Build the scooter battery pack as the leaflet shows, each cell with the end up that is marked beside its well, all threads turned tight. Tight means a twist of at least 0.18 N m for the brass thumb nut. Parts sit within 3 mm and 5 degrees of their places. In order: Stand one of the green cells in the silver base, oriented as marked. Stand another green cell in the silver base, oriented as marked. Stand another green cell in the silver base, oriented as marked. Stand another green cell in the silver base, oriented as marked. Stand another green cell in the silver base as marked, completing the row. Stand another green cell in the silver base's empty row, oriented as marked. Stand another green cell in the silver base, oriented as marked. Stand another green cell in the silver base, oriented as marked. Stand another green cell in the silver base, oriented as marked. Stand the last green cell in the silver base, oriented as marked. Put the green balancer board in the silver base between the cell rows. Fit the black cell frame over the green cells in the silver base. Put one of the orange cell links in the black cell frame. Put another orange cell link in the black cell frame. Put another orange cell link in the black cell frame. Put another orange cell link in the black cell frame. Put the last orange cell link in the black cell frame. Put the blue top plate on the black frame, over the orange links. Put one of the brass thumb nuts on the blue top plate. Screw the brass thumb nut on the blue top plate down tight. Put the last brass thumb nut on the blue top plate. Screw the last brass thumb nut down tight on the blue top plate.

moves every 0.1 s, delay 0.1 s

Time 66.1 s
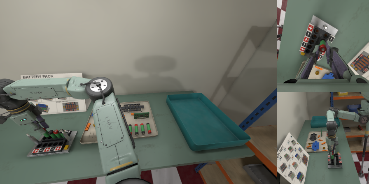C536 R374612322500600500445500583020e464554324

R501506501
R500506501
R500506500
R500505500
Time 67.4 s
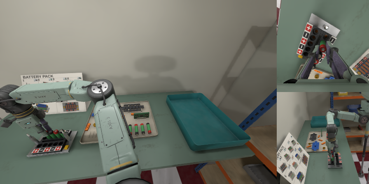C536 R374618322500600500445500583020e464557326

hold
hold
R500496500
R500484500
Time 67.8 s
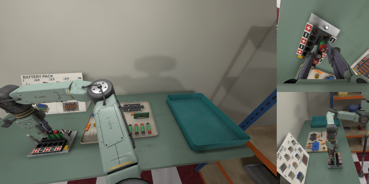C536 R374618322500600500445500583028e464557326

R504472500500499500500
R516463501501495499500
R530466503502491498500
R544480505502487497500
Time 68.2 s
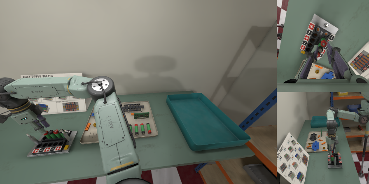C536 R377608322501600501442500582028e467553325

R553498505503484496500
R557507505503483496500
R557508505503483496500
R558508506503483496500
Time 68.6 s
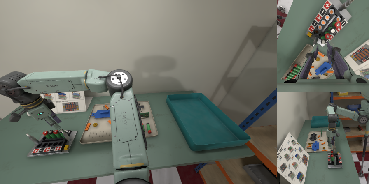C536 R397604324504600506426499567028e485548328

R557508506504483496500
R558508506504482496500
R558508505504482497500
R557508505504483497500
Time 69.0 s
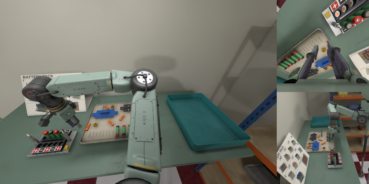C536 R422607327506599513412499547028e508548328

R557508506504483497500
R557508506504483497500
R558508505504483498500
R557508505505483499500
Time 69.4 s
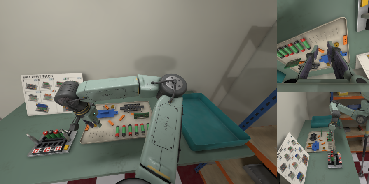C536 R446610329504598521403499523028e533551323

R556508506505483499500
R556508506505483499500
R548510505504485499500
R530516502502491499500
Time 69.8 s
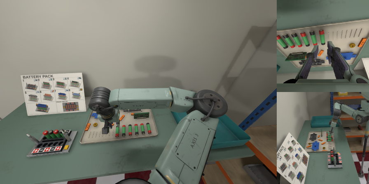C536 R469614331499596529400499498028e560560307

R513519501501496499500
R503513500
hold
hold
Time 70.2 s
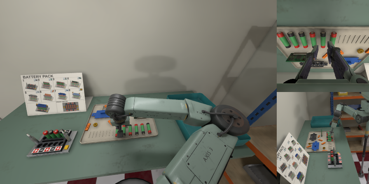C536 R478620332497595531401500489028e569567299

hold
R499510501
R499520500500499500500
R499527500
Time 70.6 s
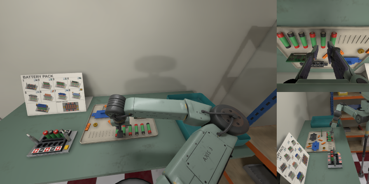C536 R478621332497595531401500490028e569567299

R500526499
R500521499
R500514500
R500507500
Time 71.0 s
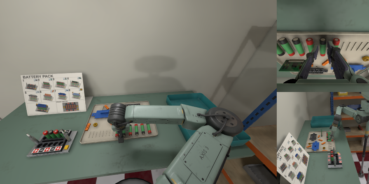C536 R477632332497595531401500489028e569572300

hold
R500500500
hold
R500500500500500500472
hold
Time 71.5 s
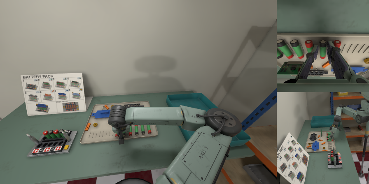C536 R477633332497595531401500489028e569573300

hold
hold
hold
hold
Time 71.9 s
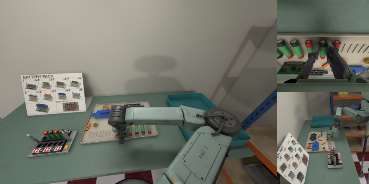C536 R477633332497595531401500489020e569573300

hold
hold
R500498500
R500487500e499498500
R499475499498500500500
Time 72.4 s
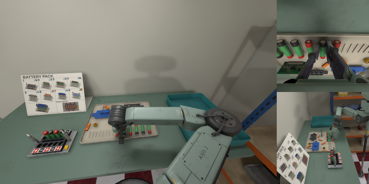C536 R477633332497595531401500489020e569572300

R492470494490500499500
R484471489481500498500
R478478485475500497500
R476486482473500496500
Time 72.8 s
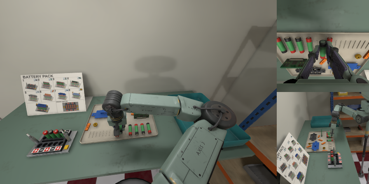C536 R473620329498599513401500489020e565567304

R475490481471500496500
R475490481471500497500
R474490481471500497500
R475490482472500497500e465503523
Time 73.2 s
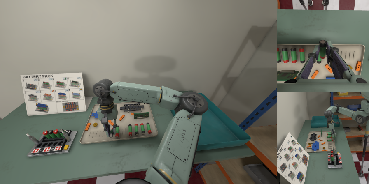C536 R463615321503596472401500489020e550566317

R475490483472501497500e468496518
R475489482472501497500e469503517
R475490482472500497500
R476491483472500497500
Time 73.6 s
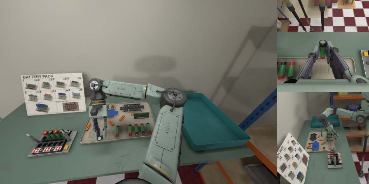C536 R452611313507577436401500489020e536568326

R476496483472501497500
R476504483472501497500
R478521484475500498500e474541508
R482535487479500498500e478543504
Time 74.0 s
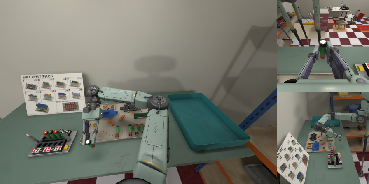C536 R442611306510545411401500489020e523580332

R490535492488501499500e486533501
R496527497495501500500e495520499
R499515499
R500506500
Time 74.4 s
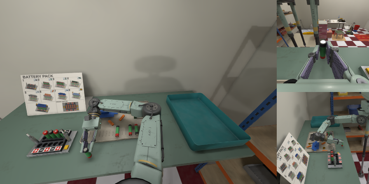C536 R438624303510529405401500490020e517594333

hold
hold
R500503500
R500506500501500500500
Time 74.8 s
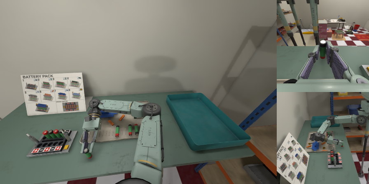C536 R438625303510530405401500490020e517595333

R500507499
R500506499501500500500
hold
hold
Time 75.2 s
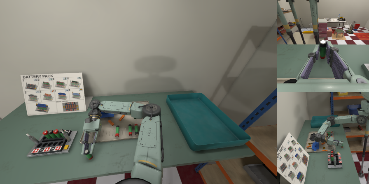C536 R438627303510531406401500490020e517596332

R500500500
hold
R500500500500500500516
hold
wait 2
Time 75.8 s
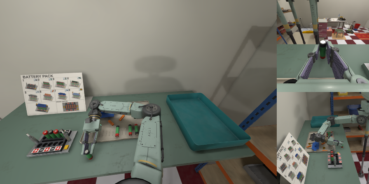C536 R438628303510531406401500490025e517596332

hold
hold
R500500500501500500500
R500500499505500501500
